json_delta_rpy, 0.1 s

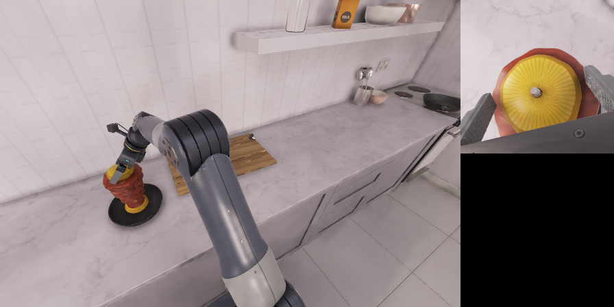R 643 241 222, 22 60 -77, 94 -35 -1, 105. Base. Camera 18 115 701, 69 -36 -63, -46 -89 0

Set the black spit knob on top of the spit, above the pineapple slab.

{"arm": {"position": {"x": -0.6, "y": -2.6, "z": 4.9}}}
